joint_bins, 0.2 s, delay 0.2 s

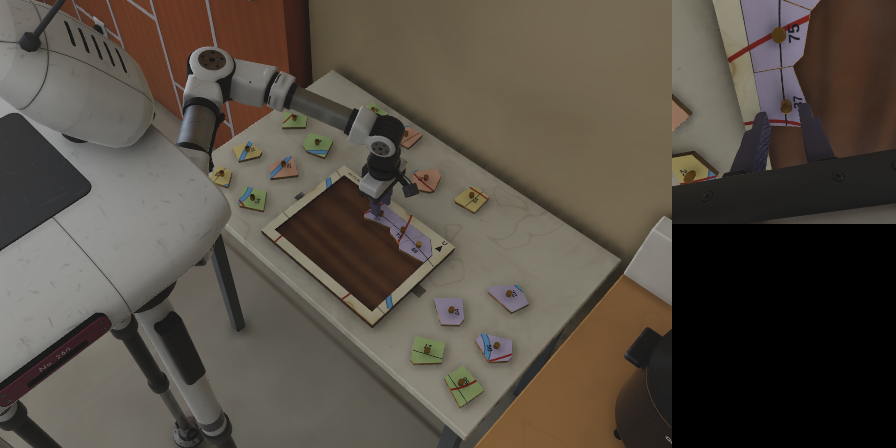R joints -48 95 103 113 90 76 18, 691 -57 49, 0 0 -100, -99 -13 0, 30. Torso joints 633. Base. Camera -13 -636 1223, 41 42 -81, 71 -71 -1

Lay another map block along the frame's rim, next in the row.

120 127 128 107 124 129 175 69 128 128 128 128
